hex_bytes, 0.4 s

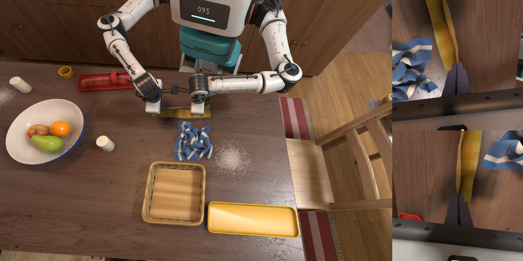R -145 706 447, 2 96 28, -5 28 -96, 2. L 19 707 446, 1 96 28, 5 -28 96, 2. Base. Camera 754, 2 90 43, 100 -2 0

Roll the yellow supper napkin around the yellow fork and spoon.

8078E78118F980D801FA380371A80B6F0817806FA2800800800
